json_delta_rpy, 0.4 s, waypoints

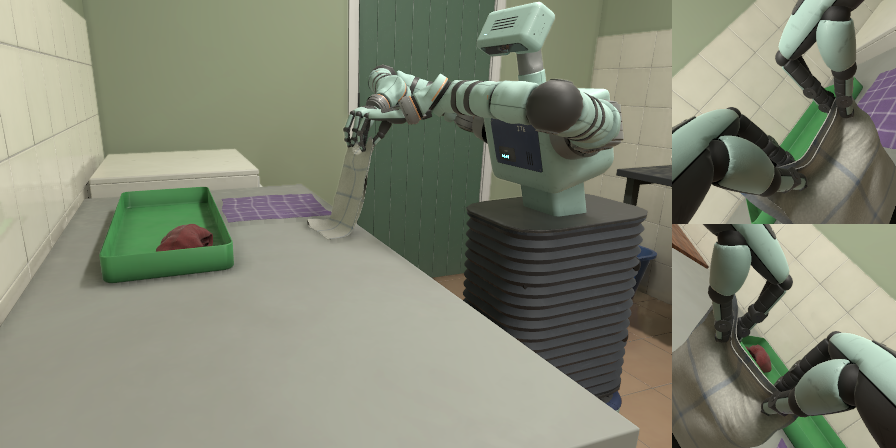R 582 -52 203, 40 19 -90, 82 38 44, 0, tips 12 32 106, 15 42 105, 2 40 106. L 582 23 203, 40 -19 -90, -81 38 -44, 0, tips 13 -32 106, 16 -43 106, 4 -40 106. Base. Camera 1020 1092 346, -31 -91 -28, -95 32 0

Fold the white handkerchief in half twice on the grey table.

{"right": {"position": {"x": -36.6, "y": -0.5, "z": 76.6}, "rotation": {"roll": -3.1, "pitch": 6.1, "yaw": -0.1}, "thumb": {"thumb_x": 2.1, "thumb_y": 23.7, "thumb_z": -8.6}, "index": {"index_x": 1.7, "index_y": -13.9, "index_z": -5.8}, "middle": {"middle_x": 2.2, "middle_y": -8.1, "middle_z": -4.5}}, "left": {"position": {"x": -37.0, "y": 0.6, "z": 77.0}, "rotation": {"roll": 2.8, "pitch": 6.0, "yaw": 0.1}, "thumb": {"thumb_x": 1.0, "thumb_y": -22.2, "thumb_z": -8.6}, "index": {"index_x": 0.2, "index_y": 15.2, "index_z": -6.6}, "middle": {"middle_x": 0.4, "middle_y": 6.9, "middle_z": -3.5}}, "base": {"forward": 0.1, "left": 0.1, "turn_left": 0.0}}
